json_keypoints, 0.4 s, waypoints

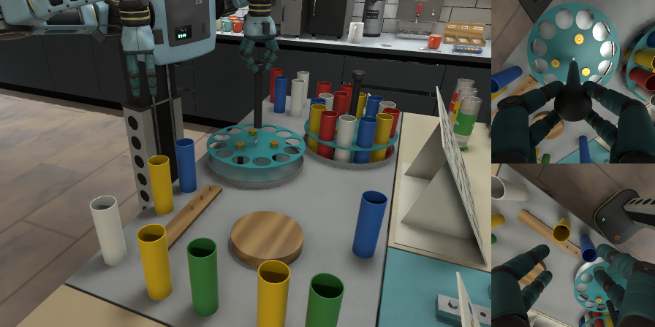R 309 -371 330, 0 0 -100, -75 66 0, 54, tips 18 -35 131, 19 35 131, -19 35 131, -19 -35 131. L 405 -40 320, 0 0 -100, 53 85 0, 20, tips 19 18 130, 19 -18 130, -19 -18 130, -19 18 130. Base. Camera 969 -907 593, -50 71 -50, 82 58 0
{"right": {"points": [309.6, -370.9, 449.7, 337.3, -394.9, 329.6, 281.6, -346.3, 329.8], "thumb": [18.4, -35.0, 131.2], "index": [18.6, 35.1, 130.9], "middle": [-18.6, 34.9, 131.1], "ring": [-18.6, -35.0, 130.8]}, "left": {"points": [405.4, -39.9, 440.1, 415.9, -22.6, 320.2, 394.6, -56.5, 320.1], "thumb": [19.0, 17.9, 129.6], "index": [18.6, -18.2, 129.8], "middle": [-18.6, -18.1, 130.2], "ring": [-18.6, 18.3, 129.8]}, "base": [0.0, 0.0, 0.000]}

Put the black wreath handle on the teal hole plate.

{"right": {"points": [309.4, -370.7, 449.7, 337.1, -394.8, 329.6, 281.5, -346.3, 329.7], "thumb": [18.3, -35.3, 131.5], "index": [18.6, 34.9, 130.9], "middle": [-18.6, 34.6, 130.9], "ring": [-18.6, -34.4, 130.7]}, "left": {"points": [394.0, -32.7, 417.0, 400.6, -21.7, 297.0, 387.2, -43.0, 297.0], "thumb": [18.0, 2.9, 124.5], "index": [19.6, 6.8, 117.8], "middle": [-17.6, 7.9, 118.2], "ring": [-17.6, -6.7, 118.8]}, "base": [-0.1, 0.1, 0.000]}
